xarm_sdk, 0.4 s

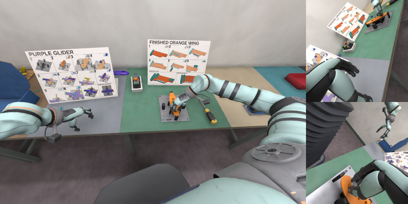R 406 -287 863, 0 1 -100, 9 100 1, 8, tips 13 28 104, 17 49 105, 4 49 105. L 430 168 932, 0 1 -100, -70 71 1, 58, tips 12 -4 104, 18 -75 106, 3 -75 106. Base. Head -19 46. Camera 124 -27 1379, 57 -23 -79, -33 -94 4
right.set_servo_cartesian([405.7, -286.5, 862.7, 179.6, -0.1, 174.9])
right.set_gripper_position(89)
right.move_thumb(12.8, 28.3, 104.3)
right.move_index(17.5, 49.5, 105.1)
right.move_middle(3.9, 49.1, 104.6)
left.set_servo_cartesian([430.3, 168.3, 931.9, 179.7, 0.2, -135.4])
left.set_gripper_position(616)
left.move_thumb(12.4, -3.6, 104.4)
left.move_index(17.6, -74.6, 105.7)
left.move_middle(3.5, -74.7, 105.6)
base.move(0.0, 0.0, 0.0)
head.move(-19.2, 46.1)

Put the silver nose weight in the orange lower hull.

right.set_servo_cartesian([407.0, -286.2, 857.1, 179.0, -0.5, 174.9])
right.set_gripper_position(0)
right.move_thumb(13.7, 43.4, 99.3)
right.move_index(16.8, 38.6, 101.1)
right.move_middle(3.4, 45.4, 103.0)
left.set_servo_cartesian([430.4, 168.3, 931.8, 179.7, 0.2, -135.4])
left.set_gripper_position(615)
left.move_thumb(12.7, -3.4, 104.4)
left.move_index(17.6, -75.0, 105.6)
left.move_middle(3.5, -74.5, 105.5)
base.move(0.1, 0.0, 0.0)
